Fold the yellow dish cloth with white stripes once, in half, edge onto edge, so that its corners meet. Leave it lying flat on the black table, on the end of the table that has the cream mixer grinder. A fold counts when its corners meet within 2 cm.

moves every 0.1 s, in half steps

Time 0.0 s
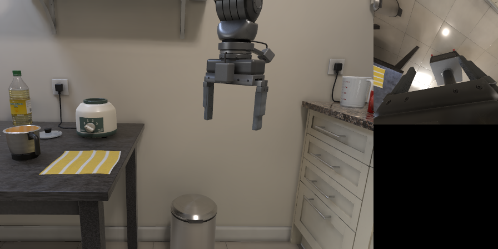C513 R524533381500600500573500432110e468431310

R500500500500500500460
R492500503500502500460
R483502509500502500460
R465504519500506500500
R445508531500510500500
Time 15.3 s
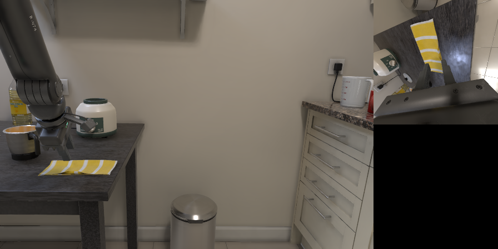C513 R419564419496585552507552415034e428436329

R500428488469500498540
R503442493473500499540
R501458496482500499540e514492485
R502474500487500498540
R500488500494500499540
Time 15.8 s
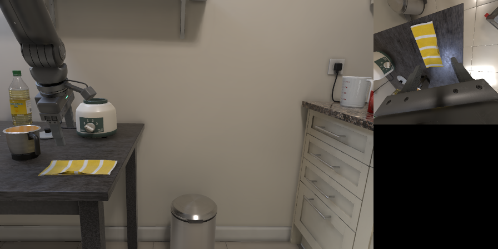C513 R420552418497593536508536407075e430432321

R500498500498500500535
hold
hold
hold
hold
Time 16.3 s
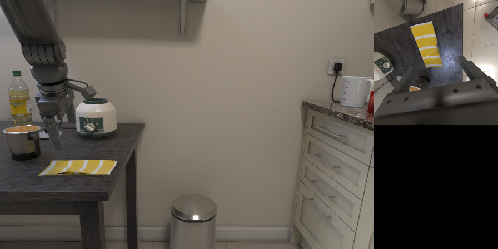C513 R420552418497593535508536407110e430432321

hold
hold
hold
hold
hold
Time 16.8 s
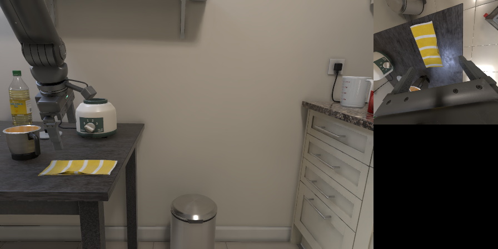C513 R420552418497593535508536407110e430432321

hold
hold
hold
hold
hold
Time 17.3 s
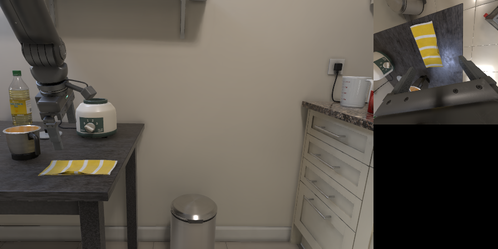C513 R420552418497593535508536407110e430432321

done
